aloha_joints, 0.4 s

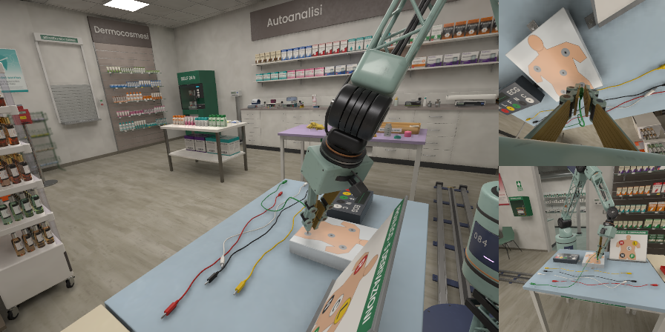R joints -22 34 113 -42 40 125, 731 124 91, 17 -39 -90, 93 37 1, 11. Torso joints 89. Camera 849 729 451, 7 -95 -30, -100 -5 -6
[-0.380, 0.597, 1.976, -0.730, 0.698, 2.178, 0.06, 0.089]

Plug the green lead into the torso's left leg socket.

[-0.382, 0.609, 1.978, -0.740, 0.692, 2.194, 0.00, 0.089]
